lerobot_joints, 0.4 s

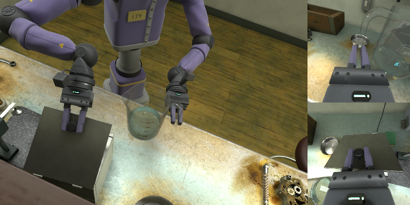R joints 60 75 -62 124 23 -78 -96, 417 -316 244, 76 -41 -51, -50 -86 -5, 25. L joints 31 23 -60 100 136 32 83, 444 -24 171, 90 -45 -1, -44 -89 5, 10. Torso joints 486. Camera 754 -333 802, -49 34 -80, 39 91 15
{"right_j1.pos": 60.1, "right_j2.pos": 74.5, "right_j3.pos": -62.2, "right_j4.pos": 123.6, "right_j5.pos": 23.1, "right_j6.pos": -78.1, "right_j7.pos": -95.6, "right_grip.pos": 37, "left_j1.pos": 31.4, "left_j2.pos": 23.4, "left_j3.pos": -59.7, "left_j4.pos": 99.9, "left_j5.pos": 135.5, "left_j6.pos": 32.4, "left_j7.pos": 82.6, "left_grip.pos": 15, "t1.pos": 485.6}

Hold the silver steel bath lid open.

{"right_j1.pos": 70.8, "right_j2.pos": 68.8, "right_j3.pos": -56.6, "right_j4.pos": 106.2, "right_j5.pos": 48.2, "right_j6.pos": -81.8, "right_j7.pos": -114.4, "right_grip.pos": 0, "left_j1.pos": 34.6, "left_j2.pos": 12.5, "left_j3.pos": -58.9, "left_j4.pos": 93.6, "left_j5.pos": 135.4, "left_j6.pos": 43.7, "left_j7.pos": 78.3, "left_grip.pos": 0, "t1.pos": 485.6}
